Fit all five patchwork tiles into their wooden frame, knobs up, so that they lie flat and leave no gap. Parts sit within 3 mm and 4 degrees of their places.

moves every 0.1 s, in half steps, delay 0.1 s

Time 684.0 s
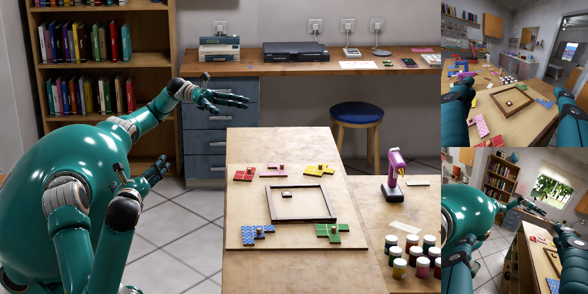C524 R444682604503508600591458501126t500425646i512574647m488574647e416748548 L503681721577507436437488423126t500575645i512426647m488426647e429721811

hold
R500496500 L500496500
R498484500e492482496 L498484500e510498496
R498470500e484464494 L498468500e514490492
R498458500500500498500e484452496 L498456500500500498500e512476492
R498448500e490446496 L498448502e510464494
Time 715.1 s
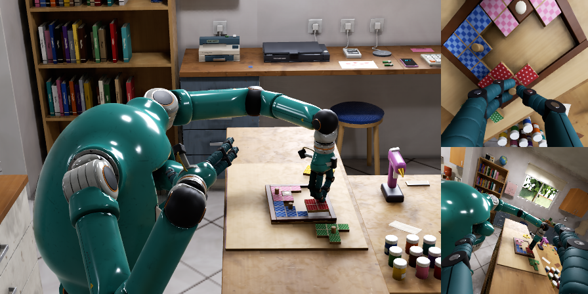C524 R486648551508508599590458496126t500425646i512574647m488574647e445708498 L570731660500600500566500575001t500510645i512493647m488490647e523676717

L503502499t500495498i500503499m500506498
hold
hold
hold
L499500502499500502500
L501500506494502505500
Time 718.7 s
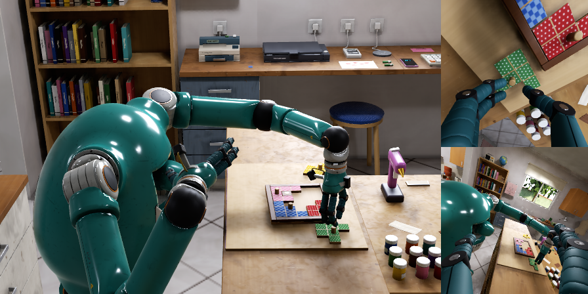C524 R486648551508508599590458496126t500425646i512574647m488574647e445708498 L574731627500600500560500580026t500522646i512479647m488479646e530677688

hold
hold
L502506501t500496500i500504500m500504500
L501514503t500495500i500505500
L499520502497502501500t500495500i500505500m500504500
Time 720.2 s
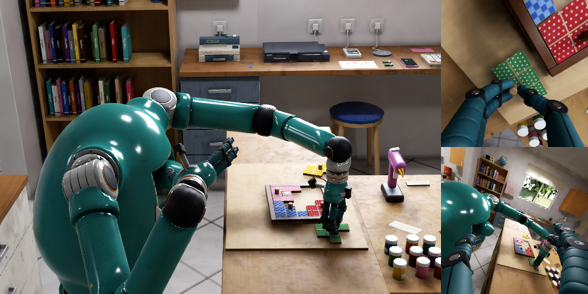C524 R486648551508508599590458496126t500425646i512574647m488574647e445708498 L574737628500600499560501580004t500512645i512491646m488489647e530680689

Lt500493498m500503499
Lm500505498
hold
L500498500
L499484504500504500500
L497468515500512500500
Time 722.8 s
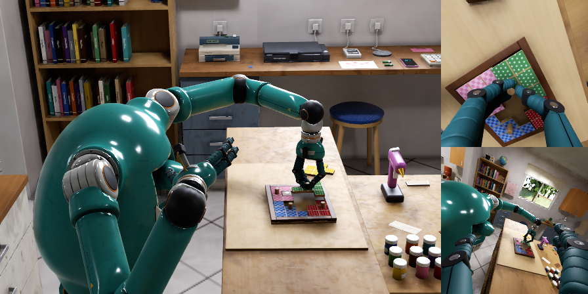C524 R486648551508508599590458496126t500425646i512574647m488574647e445708498 L563731683499600499584500446001t500509645i512493646m488488647e510671736

L501500498502500504500
L503500499505500506500
L503502499505500506500
L500508500
L499512502
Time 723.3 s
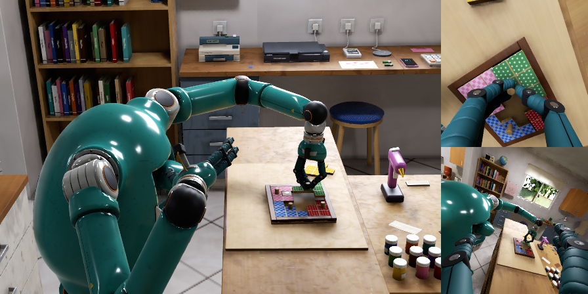C524 R486648551508508599590458496126t500425646i512574647m488574647e445708498 L563732683496600502584505446001t500509645i512493646m488488647e512672734

L499512502
L500510500
L501508498
L501508498
L500508500
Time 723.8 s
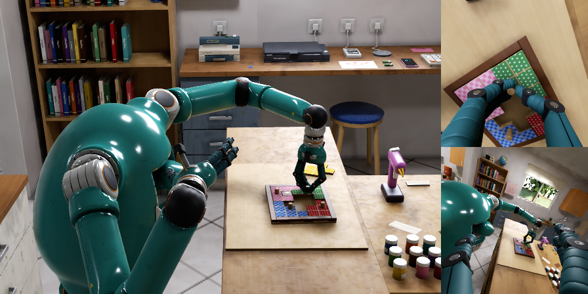C524 R486648551508508599590458496126t500425646i512574647m488574647e445708498 L563735683496600502584505446001t500509645i512493646m488488647e512673734

L500508500
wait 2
L500500500m500505498
Lt500499499i500500499m500502499
Lt500507500i500492500m500496500
L500498500t500512500i500487500m500492500
Lt500513501i500486501m500491500
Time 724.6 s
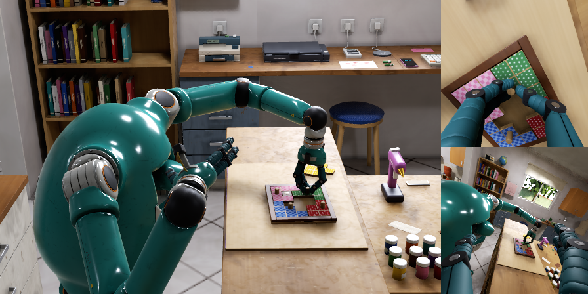C524 R486648551508508599591458496126t500425646i512574647m488574647e445708498 L563735683496600502584505446011t500514645i512487646m488485647e512673734

L500496500t500508500
L500484500t500503500i500496500m500497500
L500470500
L503462507500498493500
L504460519500496483500i500501500
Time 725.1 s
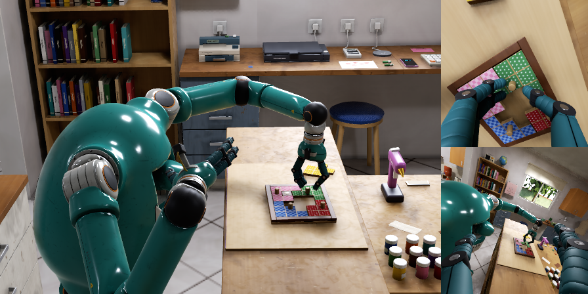C524 R486648551508508599590458496126t500425646i512574647m488574647e445708498 L563730683498600502585503447026t500522645i512478646m488479647e512671735

L513464545502492470500
L523472572500486461500
L531486592502482462500
L538498604503480471500
L541510606501480488500
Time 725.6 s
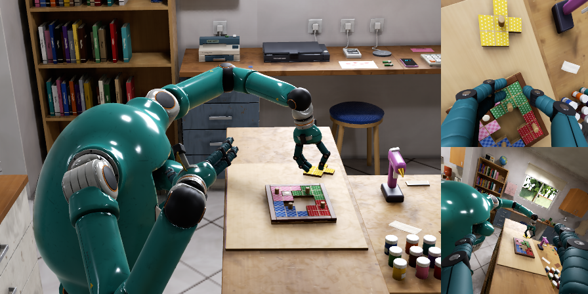C524 R486648551508508599590458496126t500425646i512574647m488574647e445708498 L571724703527596506588478458026t500522645i512479646m488479647e498663748

L543518607497480505500e491492506
L541528599494482520500e518512488
L535530583491484530500
L523526555491490535500
L514512529491494530500
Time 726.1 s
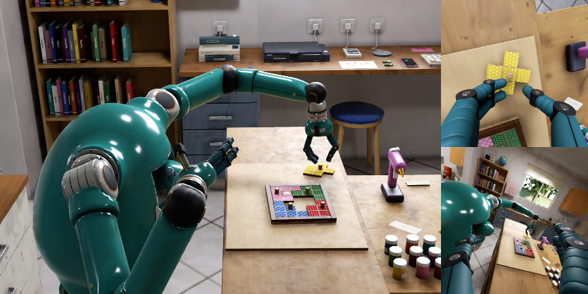C524 R486648551508508599591458496126t500425646i512574647m488574647e445708498 L580731727507600502596494473026t500522645i512479646m488479647e503667744

L506504509496498517500
L500502500499500504500
L499500502
hold
Lt500496500i500504500m500504500
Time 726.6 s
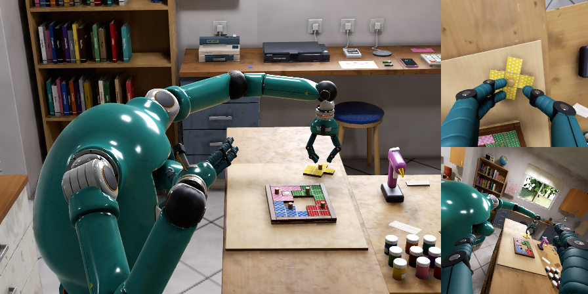C524 R486648551508508599590458496126t500425646i512574647m488574647e445708498 L580731728500600500597500474026t500522645i512479646m488479647e507669740

L499506502i500505500m500505500
L495512504t500496500i500505500m500505500
L494520505t500496500i500505500m500505500
L497522505t500496500i500505500m500505500
L499520502t500496500i500505500m500505500
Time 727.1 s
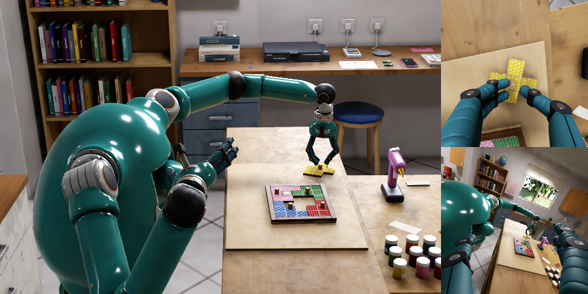C524 R486648551508508599590458496126t500425646i512574647m488574647e445708498 L579735729500600500597500474013t500516645i512486647m488485647e506670741

L500516500t500496500i500505500m500505500
L500510500t500496500i500505500m500505500
L500506500t500496500i500505500m500505500
Lt500501500i500505500m500500499
Lt500498499i500502499m500502499
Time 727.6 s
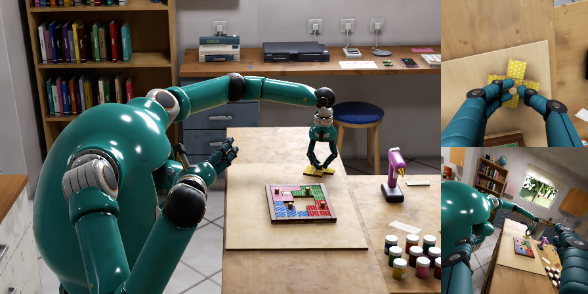C524 R486648551508508599590458496126t500425646i512574647m488574647e445708498 L579737729500600500597500474005t500513646i512492647m488490647e506671741

Lt500494498i500503498m500505498
Lt500493497
hold
Lt500494498i500503499
Lm500505498
Lt500495498
L500496500
L499484497498504499500
L496468492498512499500
